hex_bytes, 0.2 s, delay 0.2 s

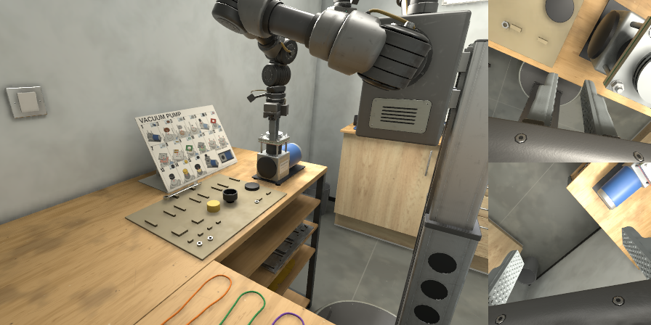R 377 -88 1178, -1 100 0, -91 -1 -41, 110. L 106 237 939, 0 100 0, 39 0 92, 27. Base. Camera 444, 0 34 94, 100 0 0

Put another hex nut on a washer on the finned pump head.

8008008008008008000008D367F9B67FE8013AAC11800800800
